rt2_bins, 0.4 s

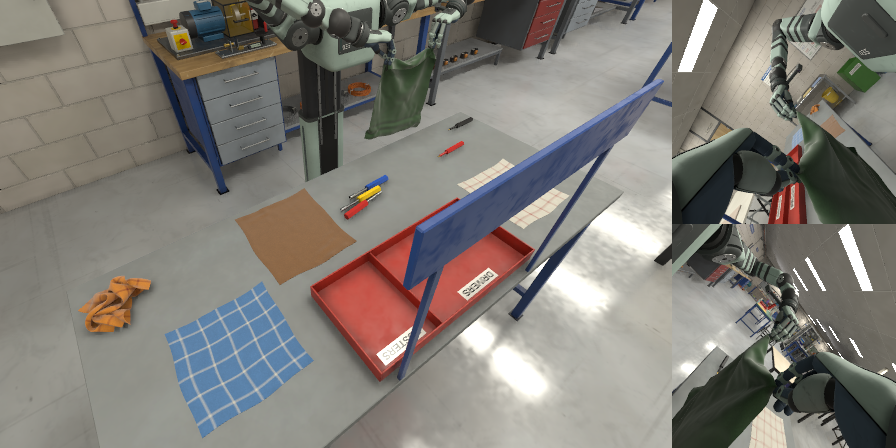R 344 -42 365, 11 40 -91, 25 87 42, 0, tips 13 45 102, 19 50 105, 4 32 102, -11 39 102. L 342 157 368, 11 -41 -91, -23 88 -42, 0, tips 10 -35 104, 18 -40 105, 7 -44 106, -11 -38 102. Base. Camera 1146 -794 770, -57 39 -72, 58 82 -1

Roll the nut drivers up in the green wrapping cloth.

0 128 128 128 128 128 128 254 128 128 128 128 128 128 128 128 128 128 128 128 128 128 128 128 128 128 255 128 128 128 128 128 128 128 128 128 128 128 128 128 128 128
